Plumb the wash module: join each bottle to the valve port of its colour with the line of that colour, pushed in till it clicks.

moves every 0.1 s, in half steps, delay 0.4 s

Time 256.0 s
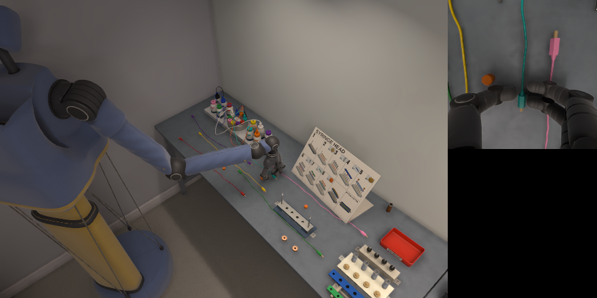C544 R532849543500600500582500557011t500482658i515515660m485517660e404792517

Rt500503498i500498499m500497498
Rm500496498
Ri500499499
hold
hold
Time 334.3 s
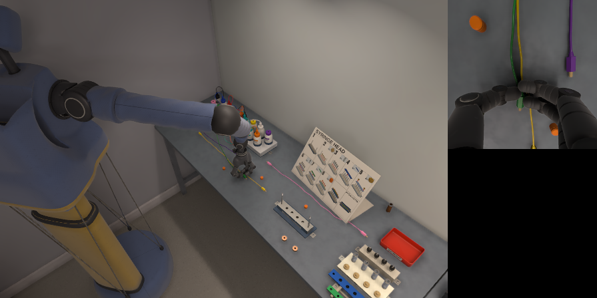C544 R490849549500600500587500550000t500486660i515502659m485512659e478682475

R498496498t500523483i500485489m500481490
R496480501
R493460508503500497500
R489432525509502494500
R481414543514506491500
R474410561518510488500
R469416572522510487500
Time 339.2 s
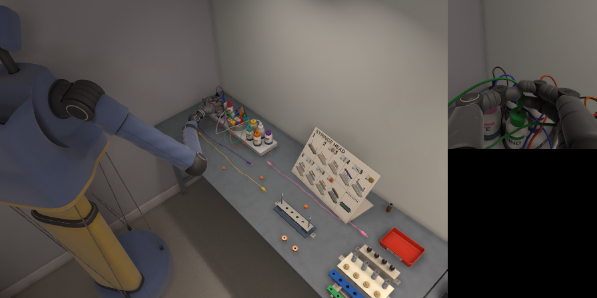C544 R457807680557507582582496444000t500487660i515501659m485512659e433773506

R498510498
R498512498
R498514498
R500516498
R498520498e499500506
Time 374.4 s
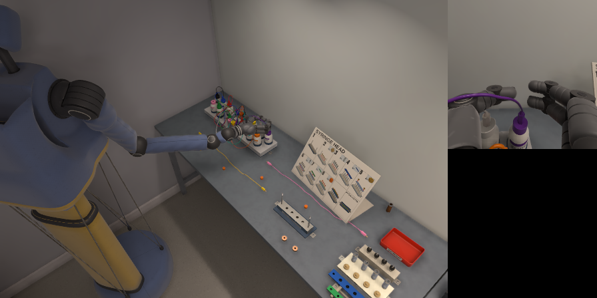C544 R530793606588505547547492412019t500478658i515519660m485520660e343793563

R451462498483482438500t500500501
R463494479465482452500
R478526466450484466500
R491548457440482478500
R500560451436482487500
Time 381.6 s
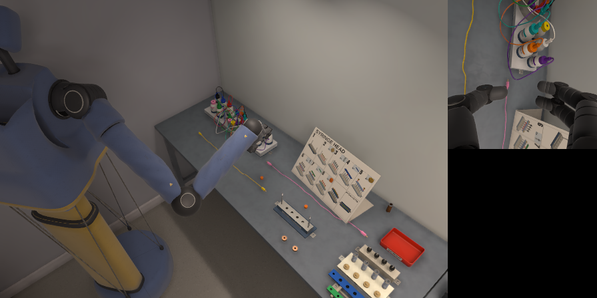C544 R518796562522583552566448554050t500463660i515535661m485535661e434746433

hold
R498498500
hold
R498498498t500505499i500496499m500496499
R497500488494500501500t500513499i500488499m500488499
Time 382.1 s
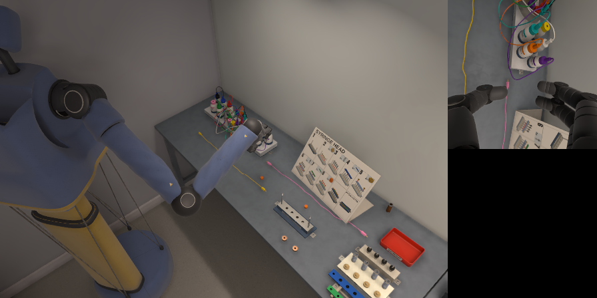C544 R518796562522583552566448554050t500463660i515535661m485535661e434746433

R496506474489502504500e524458489
R495516458484504510500t500506499i500489499e537432480
R492526444478504513500t500502500i500494500m500495500e538434486
R492536434474504514500t500501500m500496500
R492550424468504515500t500502500
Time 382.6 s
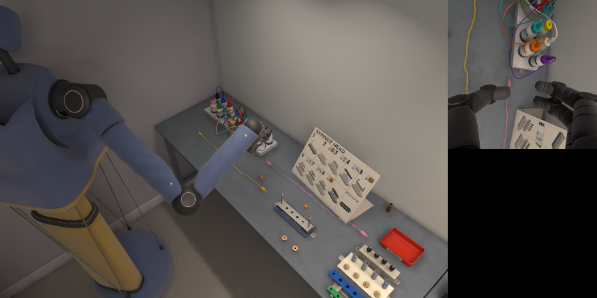C544 R518797559521585548568452556031t500473659i515526660m485526660e437742431

R491564418463506518500t500503500
R491572420465506518500t500502499i500497499m500497499
R492578426466506515500t500502500i500500499m500499500e547448527
R493580438472506512500e559418528
R494572452477504509500i500501500m500501500e556418533
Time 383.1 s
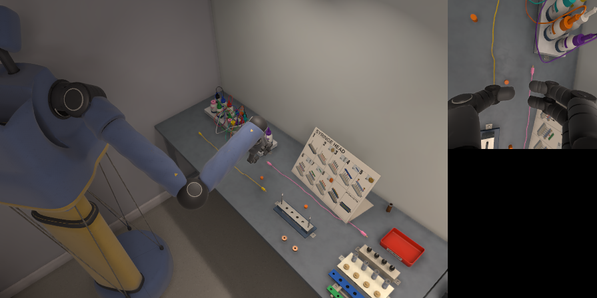C544 R516812538509597521576479562021t500477659i515520660m485520660e446728431

R495564466485502505500e536460533
R496550480492500502500e518496527
R496534491496500501500
R495518497
R498506498
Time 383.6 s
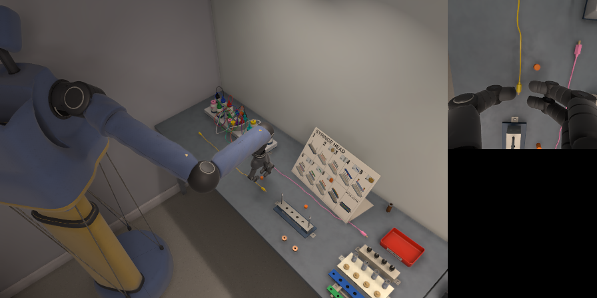C544 R515832525500600501579499561019t500478659i515520660m485520660e457712437

hold
hold
R496496499
hold
hold
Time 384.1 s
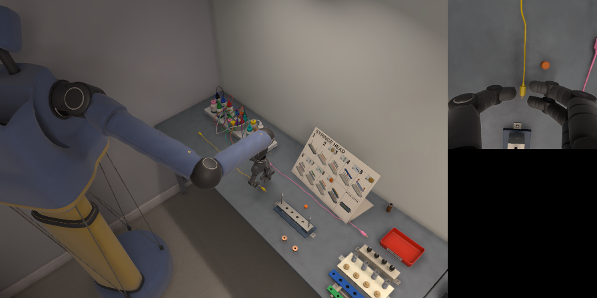C544 R515837523500600500579500561019t500478659i515520660m485520660e458713439

hold
R500516500500502500500
R502536500500506500500
R502542500
R500538500
R498530498
R498518498
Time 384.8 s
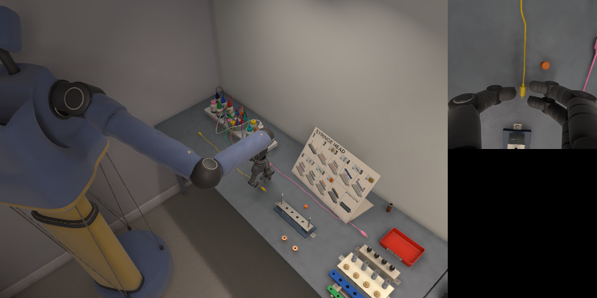C544 R515841523500600500580500560019t500478659i515520660m485520660e458715440

R498506498
hold
hold
Rt500505499i500496500m500496500
Rm500495500
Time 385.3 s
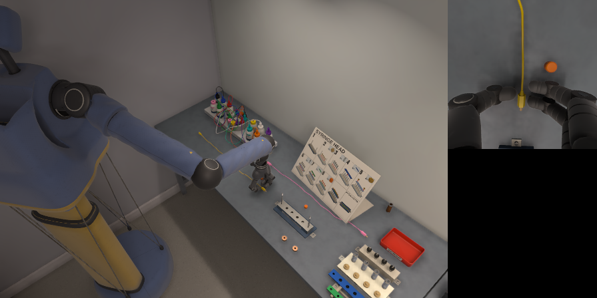C544 R515849523500600500581501559019t500478659i515520660m485520660e458719443

Rt500505500i500495500m500495500
Ri500495500m500495500
Rt500503500i500495500m500495500
Rt500498500i500495500m500501500
Ri500495501m500501500
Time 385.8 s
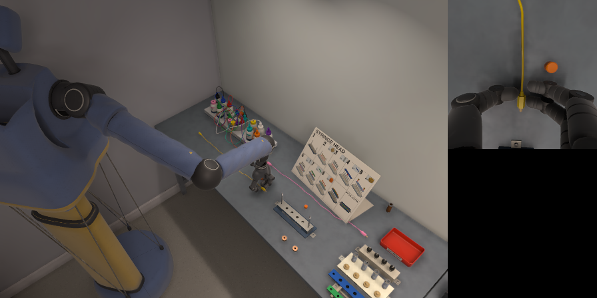C544 R515849523500600500581500559010t500483658i515516660m485516660e458719443

Ri500495501
Rt500504498i500498498m500496498
Rt500514493i500493494m500489495
Rt500503500i500496500m500497500
Rt500498501m500501501
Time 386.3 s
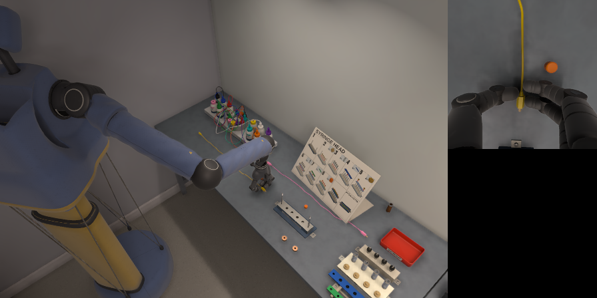C544 R515849523500600500581500559007t500482659i515509661m485515660e458719443

Ri500497502
Rt500508496i500496497m500494497
Rt500506498i500499498m500496498
Rm500497499
hold
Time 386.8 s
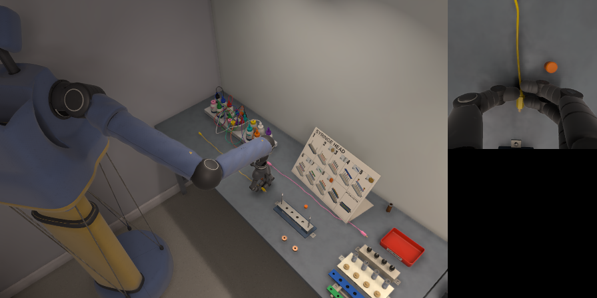C544 R515849523500600500581500559003t500483659i515505660m485513660e458719443

hold
hold
hold
hold
hold
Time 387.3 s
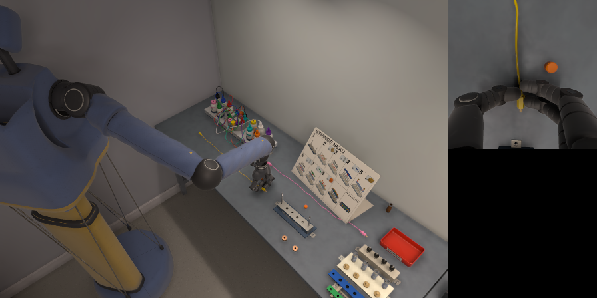C544 R515849523500600500581500559000t500486658i515505659m485513660e458719443

R497480503502502498500
R496462511503504497500
R492440528507510494500
R490426549512514491500t500503499m500497499
R488422568518518488500t500504498i500498499m500496498
R488424578519522486500
R488428585523524485500t500505498i500497499m500495498
R490432586526524486500e479528490
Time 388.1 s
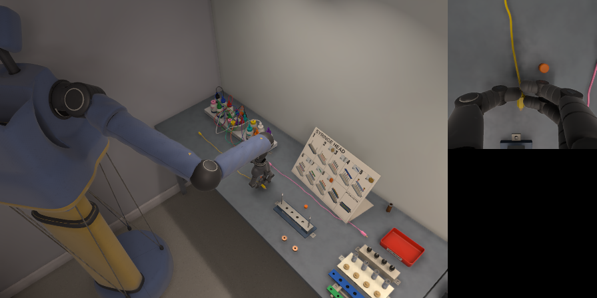C544 R515840528503600504584495555000t500487658i515505659m485513660e456718438

R488436588528526488500t500506497i500496498
R489438592530526487500m500494497
R487444591532526487500t500507496i500495497m500493497
R489442590534526487500
R491446590534524488500t500507496i500494497m500492496e467560507
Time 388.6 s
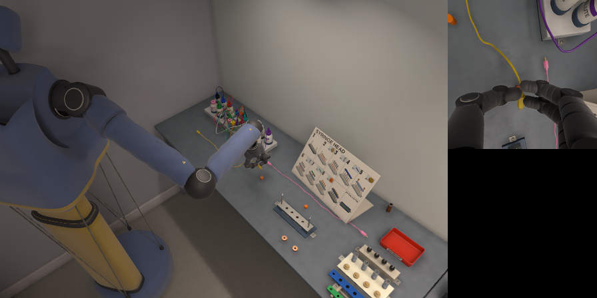C544 R512819553520595523592473530000t500488658i515505660m485512660e450724434

R491450592537524490500t500508496e464564512
R491452592539524492500t500508495i500494497m500492496e456574516
R491454592541522491500t500509495m500491496e447582520
R491458590541520491500i500493496m500491495e442586523
R491460590545520492500t500510494m500490495e437590530
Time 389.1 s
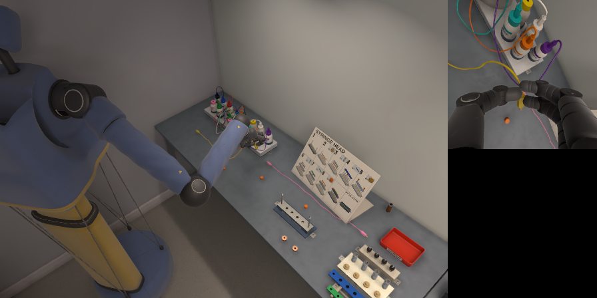C544 R511804579538582543591460497000t500488658i515504659m485512660e443739437

R493466590546520494500t500510494i500492496e432592537
R496470587548518494500t500511493i500491495m500490494e430592546
R496476585550516493500e425590553
R497484582550516493500t500512493m500489494e424590564
R500496578550514495500t500512492i500490494e421586572
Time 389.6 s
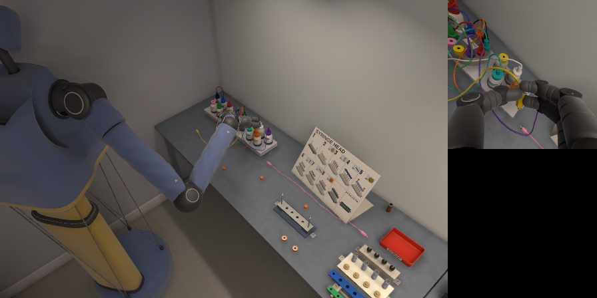C544 R509794602551562560586462466000t500489658i515504659m485511661e429761445

R501512571550510495500t500513492m500488493e422580576
R502532555544508495500i500489494e427566569
R502550538536506496500t500514491e437552561
R501556522524502497500m500487492e456534544
R500554510514500497500i500488493e473520528
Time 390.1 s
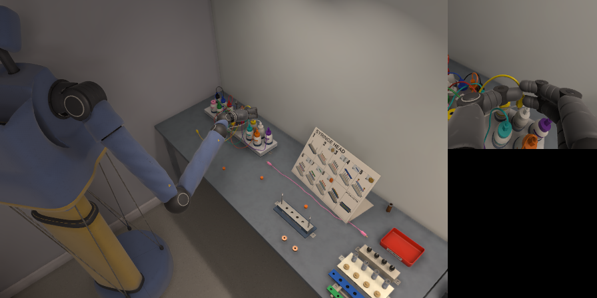C544 R510789624562532572579481441000t500489658i515504660m485511661e410783463

R498540500t500515490m500486492e485510516
R500526498t500514491m500487492e494506510
R498510498t500511493i500491495m500490494e499502506
R498502498t500510494e501500504
Rt500513492i500490494m500489493e503498503
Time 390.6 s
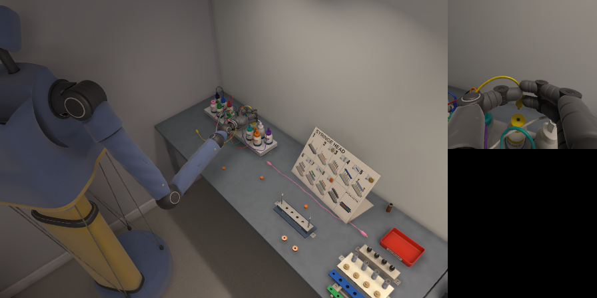C544 R511802633564513576577494436000t500489658i515504660m485511661e399791473

Rt500515491i500488493m500487492
Rt500517489i500486492m500485491
Rt500518488i500485491m500484490
Rt500519487i500484490m500484489
R498496498502502500500m500483489
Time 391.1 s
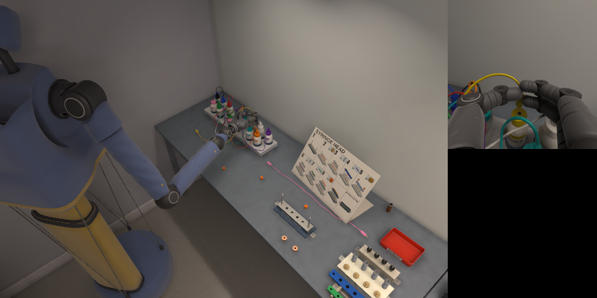C544 R511805633564513576577494436000t500489659i515504660m485511661e399792473

Rt500519486i500483489
Rm500483488
Rt500520485i500482489m500483488
Rm500482488
Rt500521484i500481488m500482487
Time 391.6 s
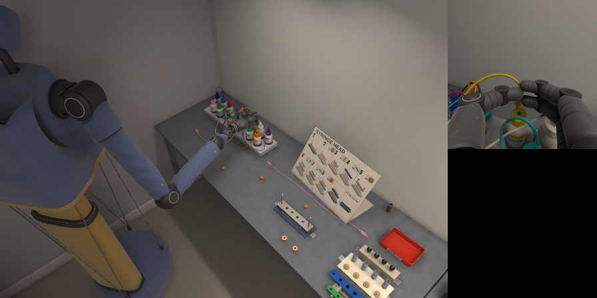C544 R511805633565512575576494435000t500490659i515504660m485509661e398792474

hold
Rm500482487
hold
hold
hold
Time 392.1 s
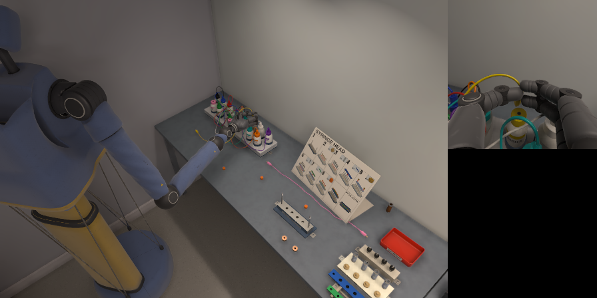C544 R511805633565512575576494435000t500490659i515504660m485509661e398792474

hold
hold
hold
hold
hold
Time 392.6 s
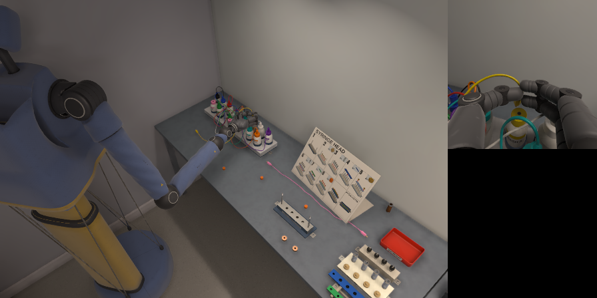C544 R511805633565512575576494435000t500490659i515504660m485509661e398792474

hold
hold
hold
hold
hold
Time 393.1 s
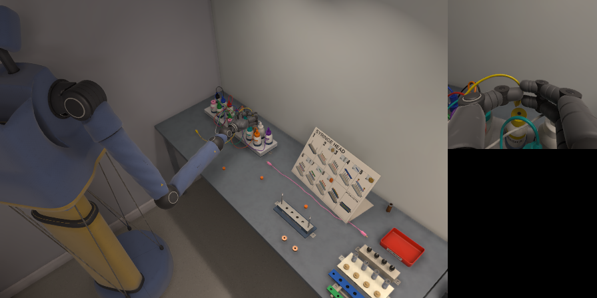C544 R511805633565512575576494435000t500490659i515504660m485509661e398792474

hold
hold
hold
hold
hold
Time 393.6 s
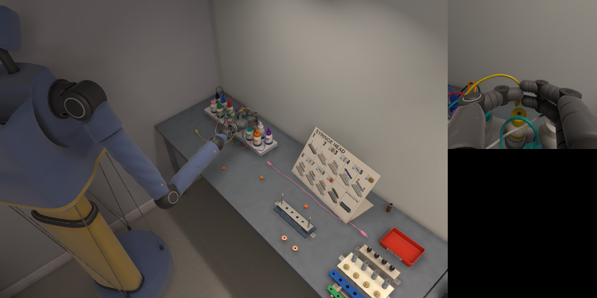C544 R511805633565512575576494435000t500490659i515504660m485509661e398792474

hold
hold
hold
hold
hold
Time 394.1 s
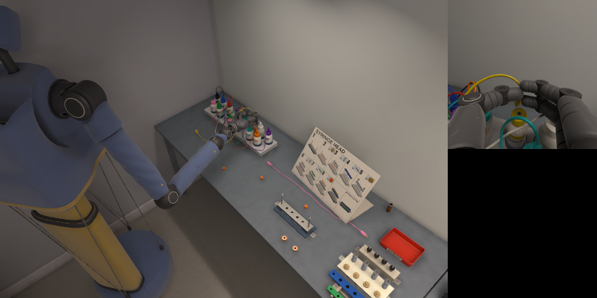C544 R511805633565512575576494435000t500490659i515504660m485509661e398792474

hold
hold
hold
hold
hold
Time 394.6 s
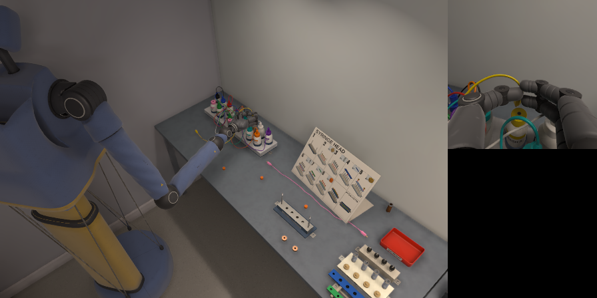C544 R511805633565512575576494435000t500490659i515504660m485509661e398792474

hold
hold
hold
hold
hold
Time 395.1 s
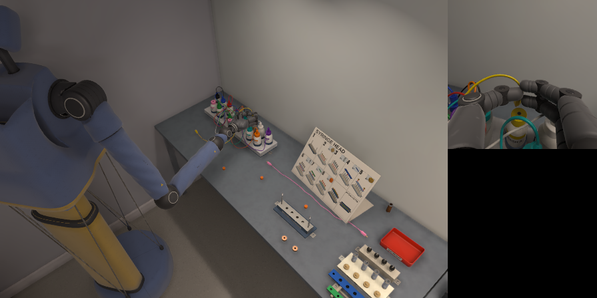C544 R511805633565512575576494435000t500490659i515504660m485509661e398792474

hold
hold
hold
hold
hold
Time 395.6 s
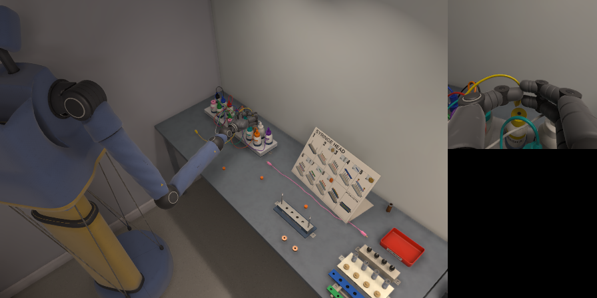C544 R511805633565512575576494435000t500490659i515504660m485509661e398792474

hold
hold
hold
hold
hold
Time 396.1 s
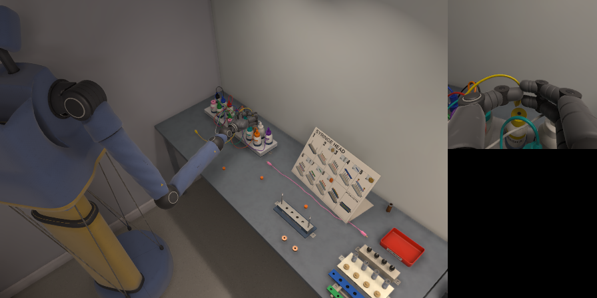C544 R511805633565512575576494435000t500490659i515504660m485509661e398792474

hold
hold
hold
hold
hold
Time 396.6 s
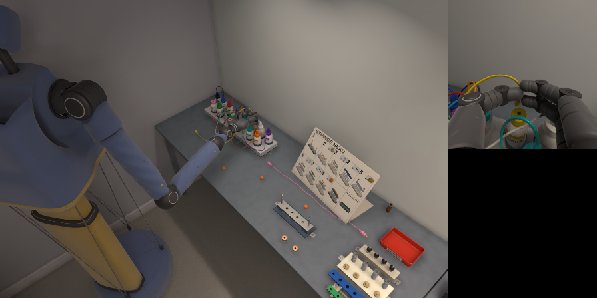C544 R511805633565512575576494435000t500490659i515504660m485509661e398792474

hold
hold
hold
hold
R498496498494498501500
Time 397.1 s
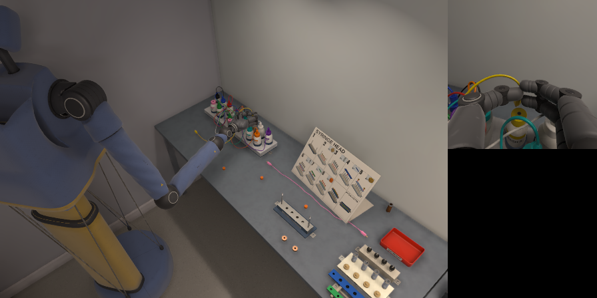C544 R511805633565512575576494435000t500490659i515504660m485509661e398792474

R498494498488498501500
R500492498482498502500
R500492498480498502500t500519487i500483490m500484489e541478489
R502492498478496503500t500516489i500486492m500487491
R500494498480496502500t500513492i500489494m500489493
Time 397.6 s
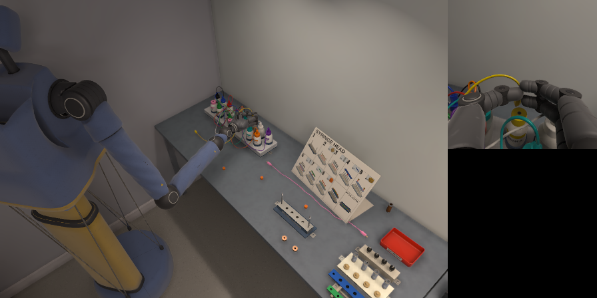C544 R511805633564516575577491436000t500490659i515504660m485509661e400791473

R500494498484496501500t500512492m500490493
R498494498488498503500t500511493i500490495m500491494
R498494498492498502500
hold
hold
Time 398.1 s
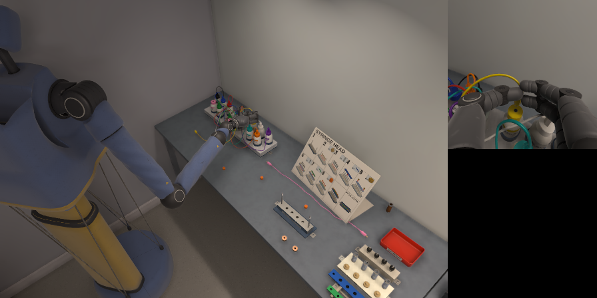C544 R512805632562529573578482440000t500490659i515504660m485509662e409786470

hold
hold
R498498498502502500500
R498502500504502499500
R496504501504502499500
R496504501504502499500
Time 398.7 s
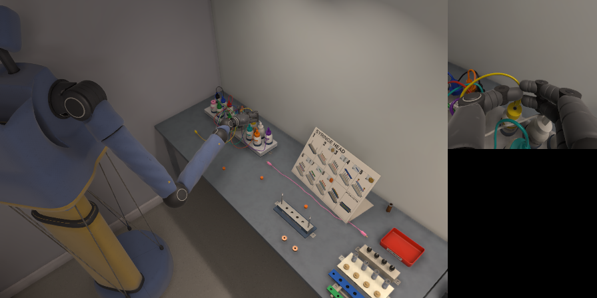C544 R512805632561533572579480442000t500490659i515504660m485509662e411784470

R496506499
R498506498
R498508498
R498508498t500513491i500489493m500489492
R498508498t500515489i500487492m500487491
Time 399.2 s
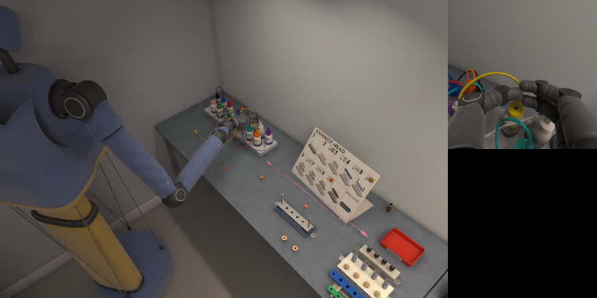C544 R512806633562531572578482440000t500490659i515504660m485509662e408786471

R498510498t500517488i500485491m500485490
R498514498t500519486i500484490m500483488
R498514498t500521484i500482488m500482487
R498518498t500522483m500481486
R500520498500500500500
